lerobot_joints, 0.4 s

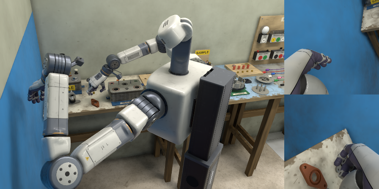R joints 96 36 -111 93 93 -34 -21, 607 -83 70, 23 -8 -97, 30 95 -1, 31, tips 16 15 107, 16 78 108, 7 44 74, -10 41 66, -21 39 60. L joints 24 81 27 127 93 -106 32, 366 389 339, 0 0 -100, -100 4 0, 96, tips 15 12 123, 21 -106 124, 4 -106 125, -13 -107 122, -28 -104 102. Torso joints 653. Base. Camera -361 863 879, 48 -71 -52, -82 -58 3
{"right_j1.pos": 96.2, "right_j2.pos": 36.4, "right_j3.pos": -110.8, "right_j4.pos": 93.3, "right_j5.pos": 93.0, "right_j6.pos": -34.0, "right_j7.pos": -21.4, "right_grip.pos": 32, "right_thumb_x.pos": 15.9, "right_thumb_y.pos": 15.3, "right_thumb_z.pos": 107.4, "right_index_x.pos": 15.8, "right_index_y.pos": 78.4, "right_index_z.pos": 107.9, "right_middle_x.pos": 6.5, "right_middle_y.pos": 43.6, "right_middle_z.pos": 74.4, "right_ring_x.pos": -9.8, "right_ring_y.pos": 40.6, "right_ring_z.pos": 66.2, "right_little_x.pos": -21.2, "right_little_y.pos": 39.4, "right_little_z.pos": 59.8, "left_j1.pos": 24.3, "left_j2.pos": 81.1, "left_j3.pos": 26.9, "left_j4.pos": 126.5, "left_j5.pos": 92.6, "left_j6.pos": -105.5, "left_j7.pos": 32.2, "left_grip.pos": 100, "left_thumb_x.pos": 15.0, "left_thumb_y.pos": 12.0, "left_thumb_z.pos": 123.1, "left_index_x.pos": 21.1, "left_index_y.pos": -105.7, "left_index_z.pos": 124.2, "left_middle_x.pos": 4.0, "left_middle_y.pos": -106.2, "left_middle_z.pos": 125.3, "left_ring_x.pos": -12.6, "left_ring_y.pos": -106.9, "left_ring_z.pos": 121.5, "left_little_x.pos": -28.2, "left_little_y.pos": -104.4, "left_little_z.pos": 102.2, "t1.pos": 653.0, "forward.pos": 0.0, "left.pos": 0.0, "turn_left.pos": 0.0}

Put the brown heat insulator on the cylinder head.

{"right_j1.pos": 90.5, "right_j2.pos": 33.5, "right_j3.pos": -107.7, "right_j4.pos": 86.1, "right_j5.pos": 100.4, "right_j6.pos": -35.3, "right_j7.pos": -29.7, "right_grip.pos": 32, "right_thumb_x.pos": 15.9, "right_thumb_y.pos": 15.1, "right_thumb_z.pos": 107.4, "right_index_x.pos": 16.2, "right_index_y.pos": 78.5, "right_index_z.pos": 108.4, "right_middle_x.pos": 6.5, "right_middle_y.pos": 43.7, "right_middle_z.pos": 73.8, "right_ring_x.pos": -9.8, "right_ring_y.pos": 40.5, "right_ring_z.pos": 65.9, "right_little_x.pos": -21.8, "right_little_y.pos": 39.2, "right_little_z.pos": 58.9, "left_j1.pos": 24.3, "left_j2.pos": 80.9, "left_j3.pos": 27.1, "left_j4.pos": 126.5, "left_j5.pos": 92.6, "left_j6.pos": -105.7, "left_j7.pos": 32.2, "left_grip.pos": 100, "left_thumb_x.pos": 15.0, "left_thumb_y.pos": 12.0, "left_thumb_z.pos": 123.1, "left_index_x.pos": 21.1, "left_index_y.pos": -105.6, "left_index_z.pos": 124.2, "left_middle_x.pos": 4.0, "left_middle_y.pos": -106.2, "left_middle_z.pos": 125.3, "left_ring_x.pos": -12.6, "left_ring_y.pos": -106.9, "left_ring_z.pos": 121.5, "left_little_x.pos": -28.2, "left_little_y.pos": -104.4, "left_little_z.pos": 102.2, "t1.pos": 653.1, "forward.pos": -0.1, "left.pos": -0.1, "turn_left.pos": 0.0}
